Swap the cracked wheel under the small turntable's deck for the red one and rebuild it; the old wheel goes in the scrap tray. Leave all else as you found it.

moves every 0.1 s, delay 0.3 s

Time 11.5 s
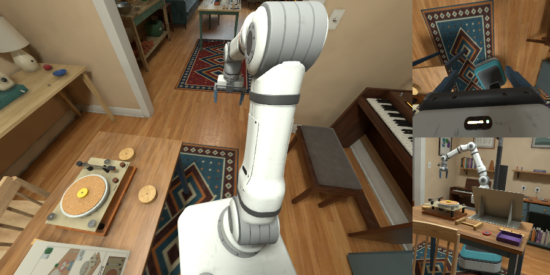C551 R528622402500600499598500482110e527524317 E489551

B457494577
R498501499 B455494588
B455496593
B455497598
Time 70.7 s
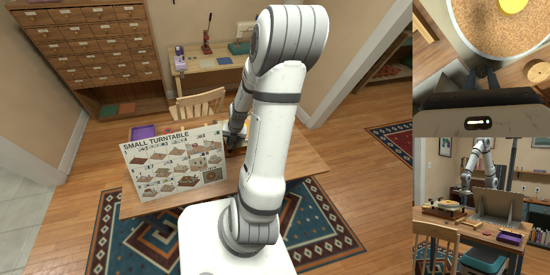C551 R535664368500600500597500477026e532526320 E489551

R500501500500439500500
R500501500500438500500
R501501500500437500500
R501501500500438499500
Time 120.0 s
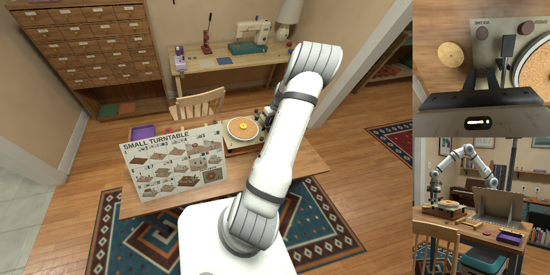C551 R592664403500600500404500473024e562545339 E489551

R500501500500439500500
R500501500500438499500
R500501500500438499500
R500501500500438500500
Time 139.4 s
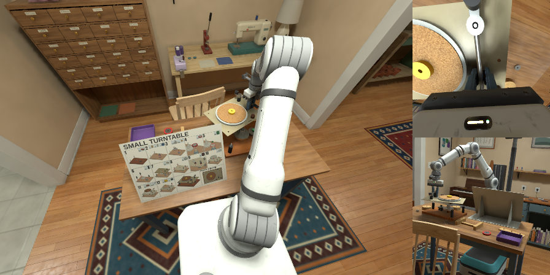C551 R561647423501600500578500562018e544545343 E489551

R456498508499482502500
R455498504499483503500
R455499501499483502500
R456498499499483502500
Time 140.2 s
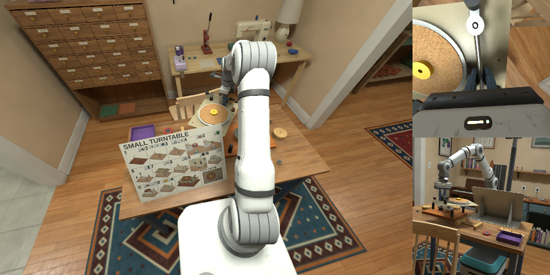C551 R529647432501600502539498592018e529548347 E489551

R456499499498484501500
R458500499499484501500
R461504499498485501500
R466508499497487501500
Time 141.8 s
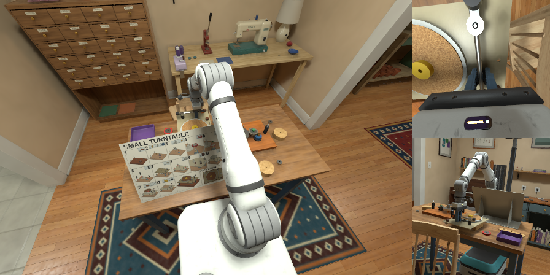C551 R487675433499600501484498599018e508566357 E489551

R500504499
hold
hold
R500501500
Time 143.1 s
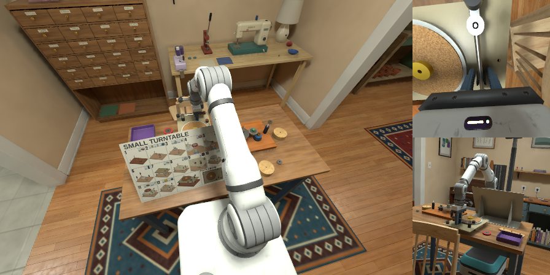C551 R487677433500600500484500599030e507567358 E489551

R507473497
R514481494500501500503
R523489491500502500500
R532493488500503499500
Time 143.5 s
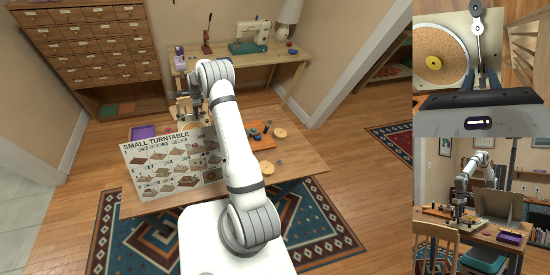C551 R488665433500600500484500599030e509560354 E489551

R544493483500505499500
R552493480500506500500
R556492478499506500500
R557492477499506500500
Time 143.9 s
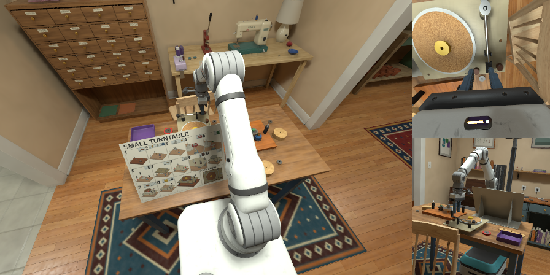C551 R501660427500600500488500599033e516552350 E489551

R557492477500506500500
R558492477500506500500
R558492477500505499500
R558492477499505499500
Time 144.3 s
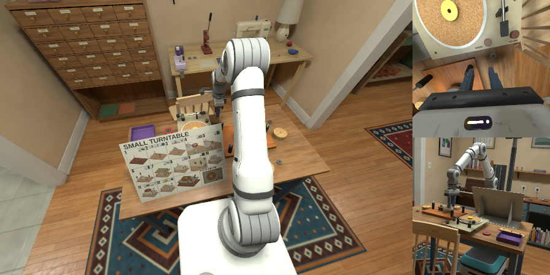C551 R522657419500600500496500600033e525545345 E489551

R558492477499506499500
R557492478500506500500
R551493480500505500500
R544496483500505499500
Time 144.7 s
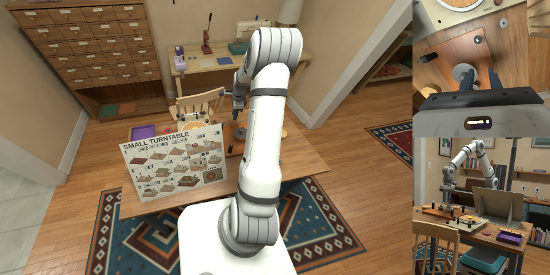C551 R546653409500600500504500600033e536538337 E489551

R534504487500504499500
R526514490
R515519494499501500500
R506518498
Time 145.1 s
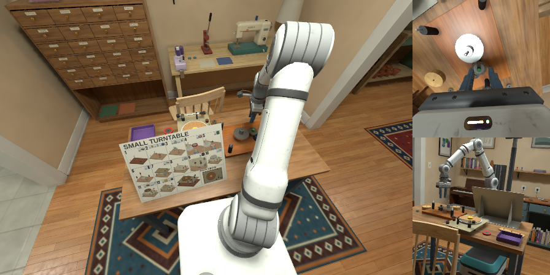C551 R567651400500600501512499599033e547534331 E489551

R501511500
hold
R500501500
hold
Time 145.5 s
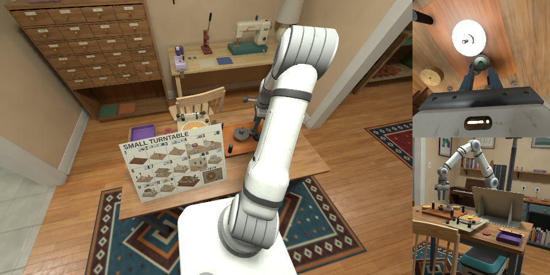C551 R571657398500600500513500599033e550536333 E489551

hold
hold
R500508500
R500517499
R500524499
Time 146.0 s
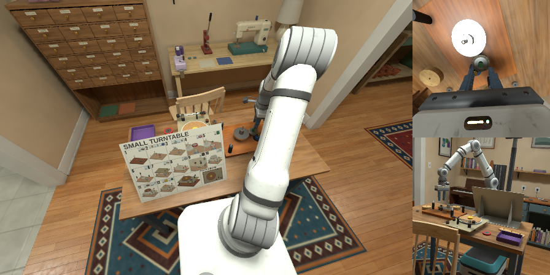C551 R571658398500600500513500599033e550537333 E489551

R499526499
R499522499
R500516500
R500508500
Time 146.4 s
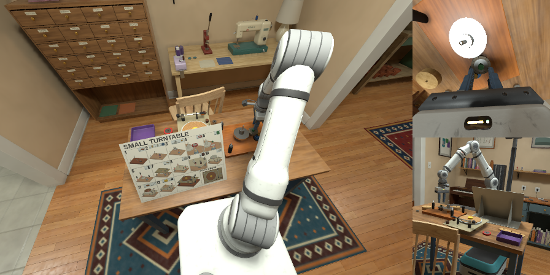C551 R571665398500600500513500599033e551540337 E489551

R500504500
hold
hold
R500501500500500500475
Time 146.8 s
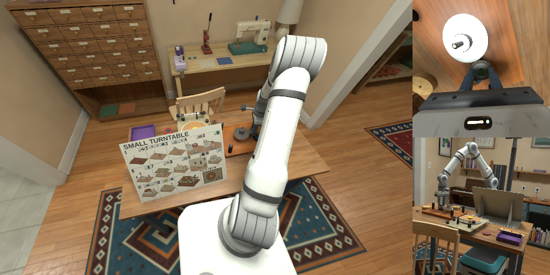C551 R571670398500600500513500599033e552542339 E489551

hold
hold
hold
hold
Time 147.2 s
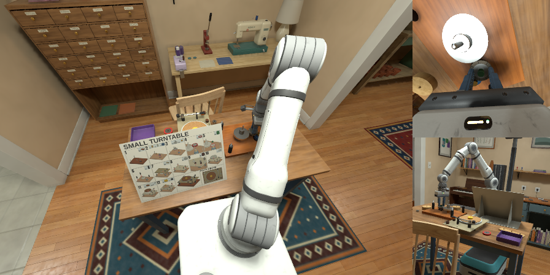C551 R571670398500600500513500599026e552542339 E489551

hold
R500500500500500500493
hold
hold
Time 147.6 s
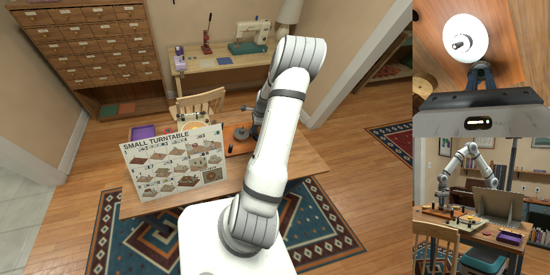C551 R571670398500600499513501599014e552542339 E489551

hold
R500499500
hold
hold
R500498500
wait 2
R500501500
hold
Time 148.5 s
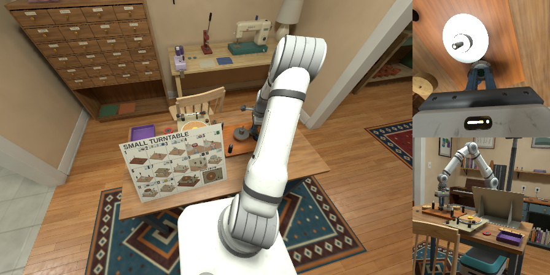C551 R571670398500600499513501599014e552542339 E489551

hold
R500500500
hold
hold
hold
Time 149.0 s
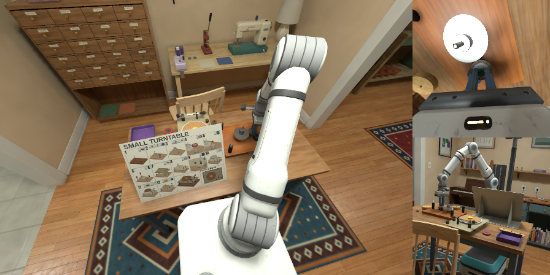C551 R571669398500600500513500599014e552542339 E489551

R500498500
R500495500
R500493500
R500492500
R500489500
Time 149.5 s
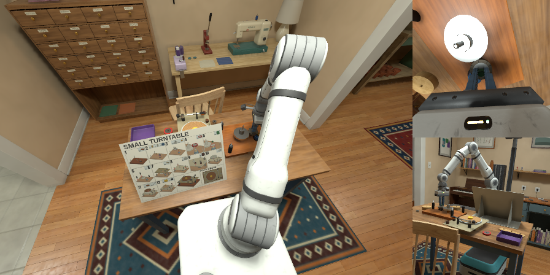C551 R571668398500600499513501599014e552542339 E489551

R500487501
R500491505
R500499512
R500508521
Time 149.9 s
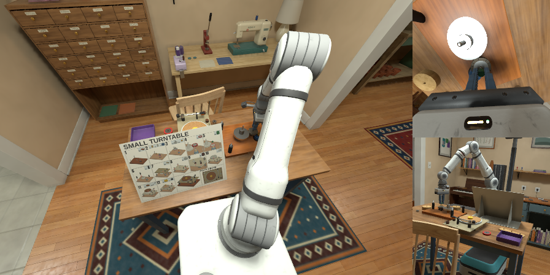C551 R571663399500600500513500599014e551539336 E489551

R500515527
R500518531
R500520532
R500520526
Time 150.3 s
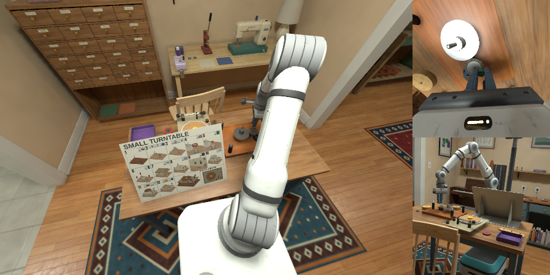C551 R571664405500600499513501599014e551541339 E489551

R500521517
R500521508
R500520503
R500516500
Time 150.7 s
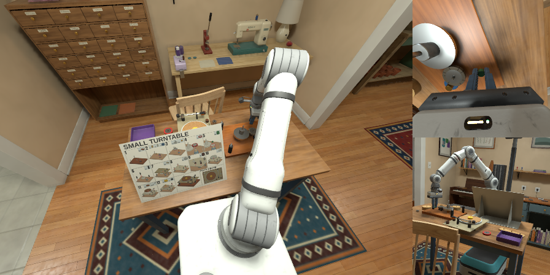C551 R571673417500600499513501599014e552554350 E489551

R500512500
hold
R500503500
hold
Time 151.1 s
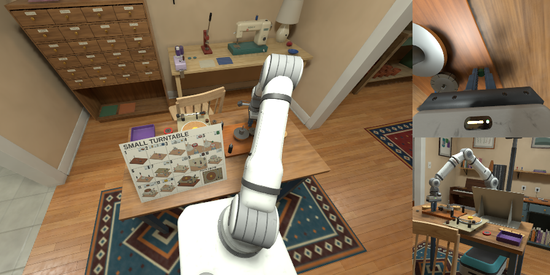C551 R571680418500600500513501599014e553558353 E489551

hold
R500502500
R500501500500500500518
hold
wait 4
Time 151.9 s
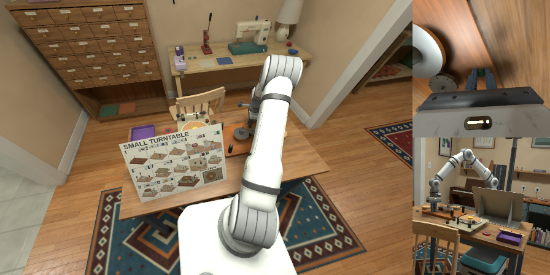C551 R571680418500600500513500599021e553558353 E489551

R500499500
R500492499
R500483499
R500473499
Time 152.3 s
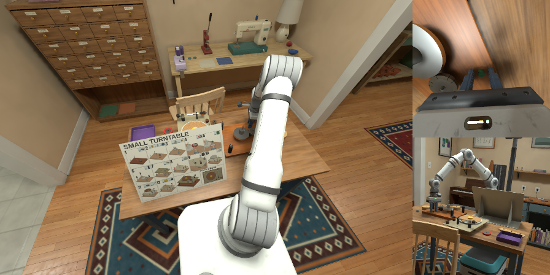C551 R571680418500600500513500599032e553558352 E489551

R500468498
R500468492
R500474484500500500540
R501485475500500500540
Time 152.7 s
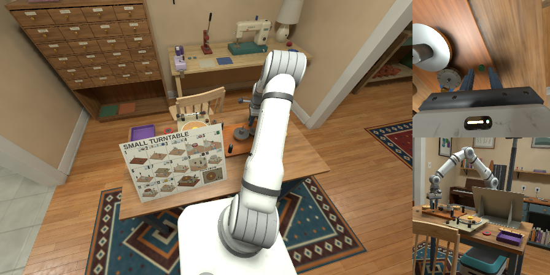C551 R571669417500600500513500599032e552552348 E489551

R501496469500500500540
R501503468500500500539
R500505471
R500506479
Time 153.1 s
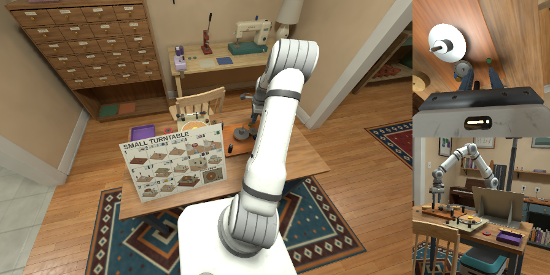C551 R571662410500600500513500599039e551545342 E489551

R500505488
R500504495
hold
hold
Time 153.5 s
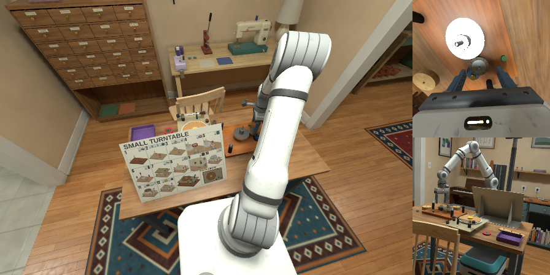C551 R571664399500600500513500599074e551539336 E489551

hold
R500511499
R500520499
R500524499
R500519500
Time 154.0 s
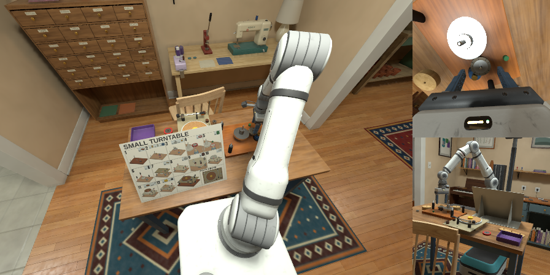C551 R571664399500600500513500599074e551540337 E489551

R499511499
R500504500
hold
hold
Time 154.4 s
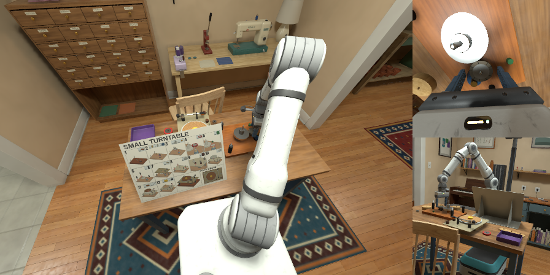C551 R571672398500600500513500599074e552543340 E489551

R500501500500500500473
hold
hold
hold
hold
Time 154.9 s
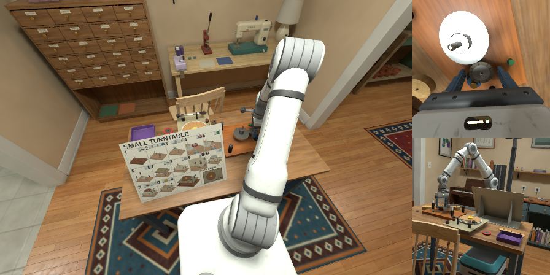C551 R571673398500600500513500599071e552544341 E489551

hold
hold
R500500500
R500497500500501500490
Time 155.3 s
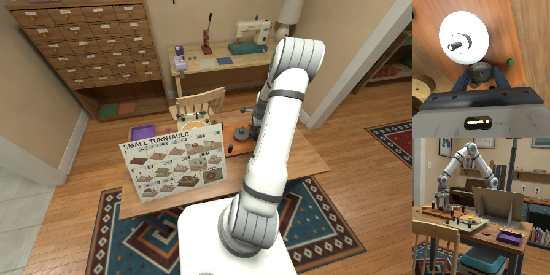C551 R571673398500600500513500599054e552544341 E489551

R500492500
R500488500500500500500
R500486500
R500484500
R500479500
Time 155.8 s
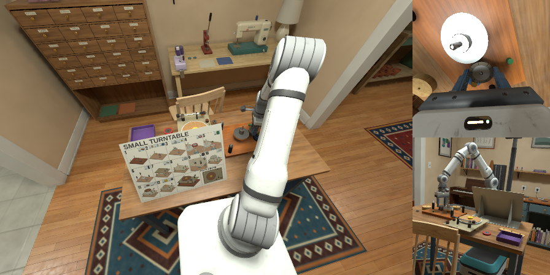C551 R571670398500600500514500599054e552542339 E489551

R499472499
R499463499
R494460500500499500500
R486463500500496500500
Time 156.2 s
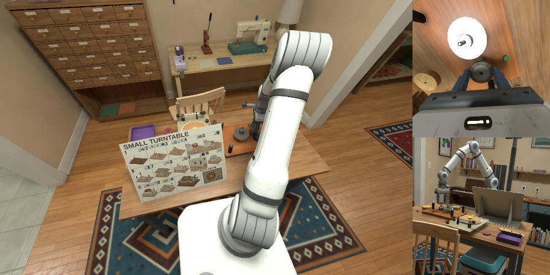C551 R571661398500600500514500599054e550538334 E489551

R475475500500494500500
R465489500499492500500
R456501500499489500500
R448508501500487500500
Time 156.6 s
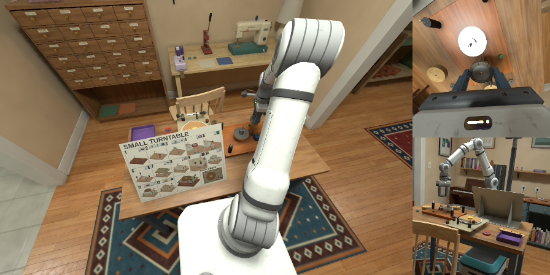C551 R565646398500600500509500600054e545531327 E489551

R443510501500486501500
R440511500500485501500
R439511500500485501500
R438511500500485500500
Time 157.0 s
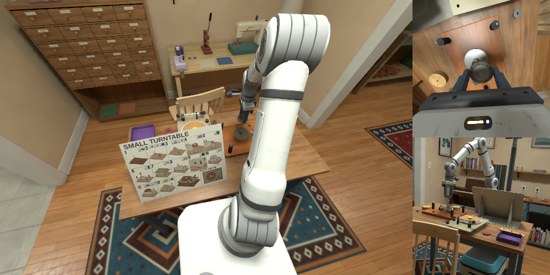C551 R545647399500600500491500600054e536530327 E489551

R438511501500485500500
R438511501500485501500
R439511501500485501500
R439511500500485501500
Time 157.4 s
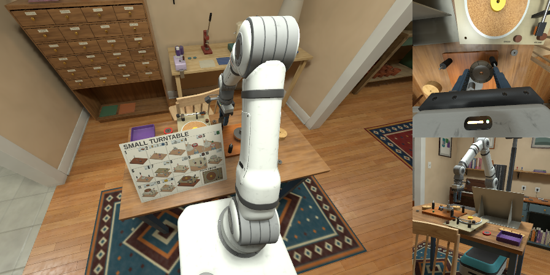C551 R519651399501600499470501595054e525532330 E489551

R438510500501485501500
R438511500500485501500
R439511501500485500500
R439511501500485500500
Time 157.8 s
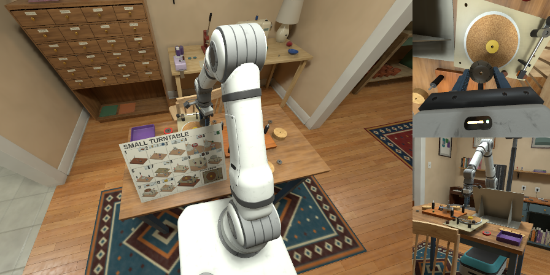C551 R497655400501600499452501588054e516535332 E489551

R439510501500485501500
R439510500500485501500
R438511500500485501500
R438511500500485501500
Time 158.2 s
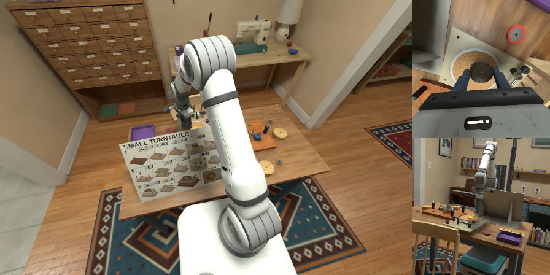C551 R468660401501600499432501573054e499543336 E489551

R439511500501485501500
R439511501501485501500
R440511500500485500500
R441510500500485500500
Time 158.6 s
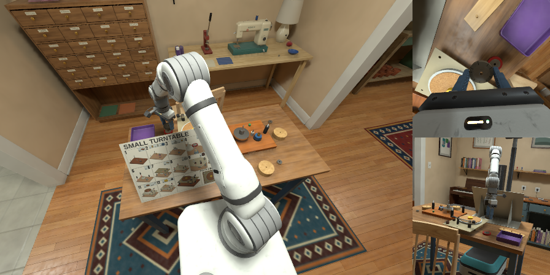C551 R442664401500600500418500557054e485553338 E489551

R447509500500487501500
R456508500500490501500
R468507501500492501500
R480506500
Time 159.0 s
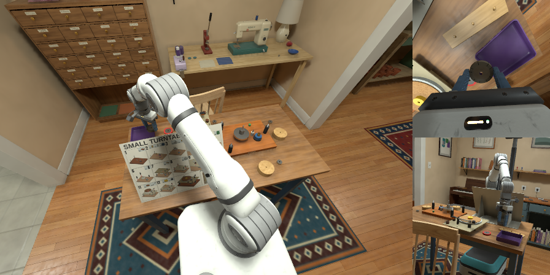C551 R420668402501600500408501540054e475564339 E489551

R491505500500498500500
R497502500
hold
hold
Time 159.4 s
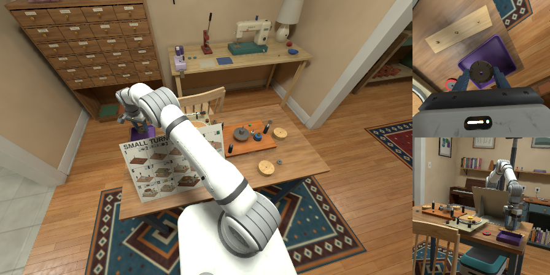C551 R408670402500600499405500531054e467576340 E489551

hold
R500509501
R499518502
R499526502
R499527502
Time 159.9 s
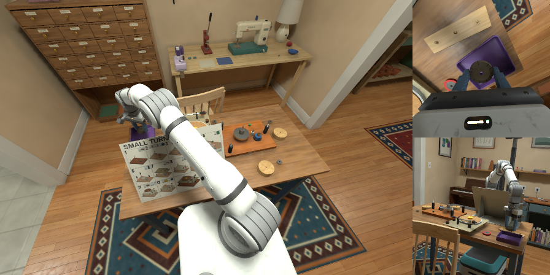C551 R408670402500600499405500531054e466577340 E489551

R500524500
R500520500501500501500
R500514500
R500511500
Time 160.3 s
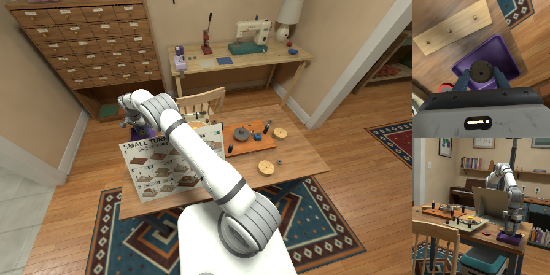C551 R407681403501600499405501531054e465584342 E489551

hold
R500503499
hold
hold
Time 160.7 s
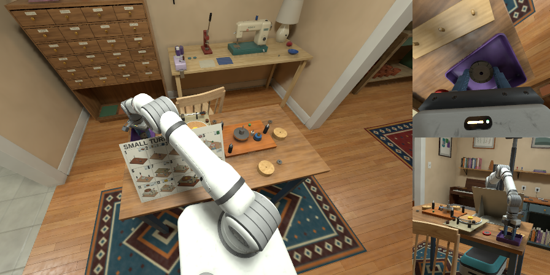C551 R407686403500600500405500531054e464586342 E489551

R500502500
R500502500500500500512
hold
hold
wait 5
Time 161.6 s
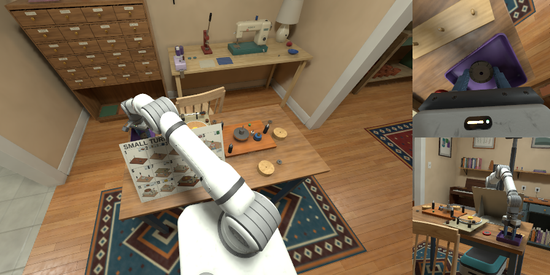C551 R407686403500600500405500531054e464586342 E489551

R500498499
R500491499
R501482500
R503477500
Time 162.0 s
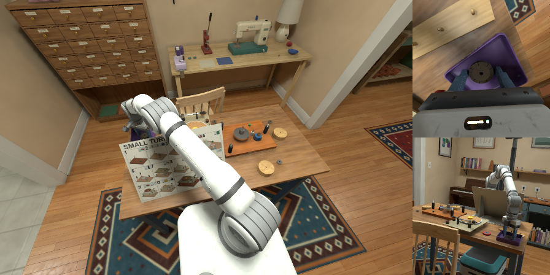C551 R407686403500600500405500531066e464585342 E489551

R505477502500502500508
R512485504500505500500
R521494506500507500500
R533500509499511500500
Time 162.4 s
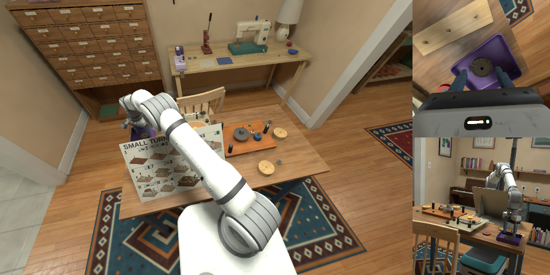C551 R408678403500600500405500531066e465581341 E489551

R541501511500515500500
R548502513500517499500
R549501513500518499500
R544501513500516500500
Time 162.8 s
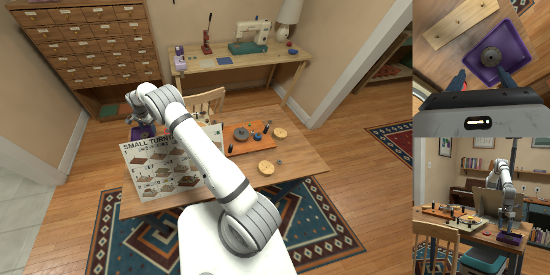C551 R421675406499600500411499546074e473572343 E489551

R535502510500512500500
R523503506500508500500
R513504503500505500500
R505503501
